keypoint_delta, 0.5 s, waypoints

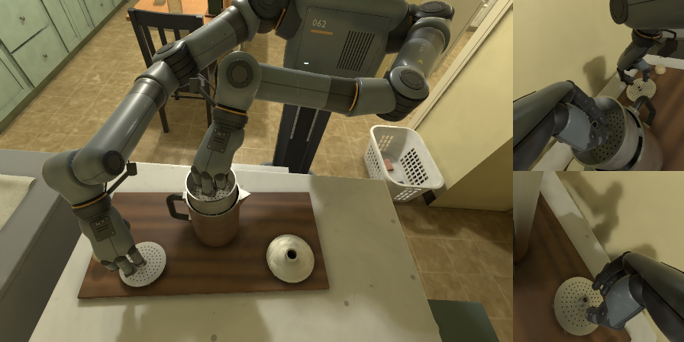R -233 571 197, 0 100 1, 52 1 -85, 28, tips 17 25 124, 26 69 124, 6 69 125, -13 40 66. L -62 433 301, -1 100 0, 32 0 95, 4, tips 15 -35 124, 24 -56 125, 6 -55 124, -14 -43 56. Base. Camera 648, 6 79 62, 100 -8 0

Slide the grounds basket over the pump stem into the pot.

R500500500502500496498500504t500500500i500500500m500500500r500500500 L501534499499499495501499504t502489497i499508497m500504498r500500500 B500500500
